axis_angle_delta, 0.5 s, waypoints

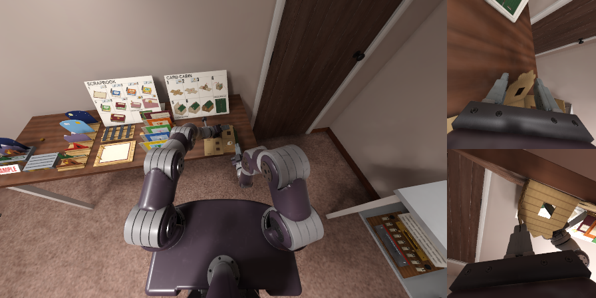R 509 -85 92, 99 13 1, -11 86 -49, 1. L 673 -6 58, 58 -65 -48, -17 -68 71, 54. Base. Head 0 57. Camera 13 0 834, 54 0 -84, 0 -100 0

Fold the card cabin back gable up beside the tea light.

right position: 0.0 0.0 -0.1; rotation: 0.28 0.68 0.68 0.3; gripper: 0.0
left position: -2.0 -0.1 0.3; rotation: 0.59 -0.57 -0.56 21.1; gripper: 3.7
base: 0.0 0.0 0.0
head: -0.1 0.0
